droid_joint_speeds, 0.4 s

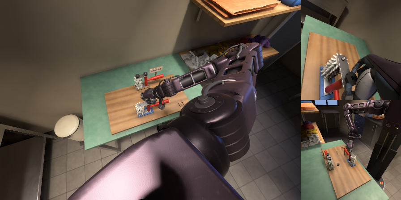R joints 44 80 -90 132 17 -37 57, 331 -220 149, -1 0 -100, 89 46 -1, 12, tips 14 22 90, 15 56 91, 5 38 53, -9 35 47, -18 35 43. Torso joints 808. Base. Head -39 62. Camera 100 -44 710, 37 -30 -88, -64 -77 0

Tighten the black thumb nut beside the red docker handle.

[-0.16, -0.09, 0.12, 0.11, -0.21, -0.46, 0.53, 1.00, 0.000, 0.000, 0.000, 0.000, 0.000, 0.000, 0.000, 0.000, 0.000, 0.000, 0.000, 0.000, 0.000, 0.000, 0.000, 0.001, 0.000, 0.000, 0.000, 0.00, 0.00]
